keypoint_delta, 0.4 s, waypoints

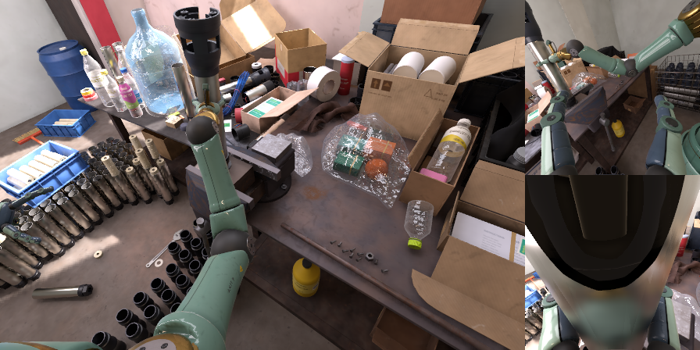R -160 331 628, -5 7 100, 100 9 4, 26, tips 0 -22 95, 0 15 94. L -443 368 297, 99 7 10, 7 35 -93, 83, tips 0 50 96, 0 -49 97. Camera 1425, -6 71 70, 100 8 0

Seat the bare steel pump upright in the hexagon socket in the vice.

R491502501515507501485502500t500523491i500470484 L500500500500500500500500500
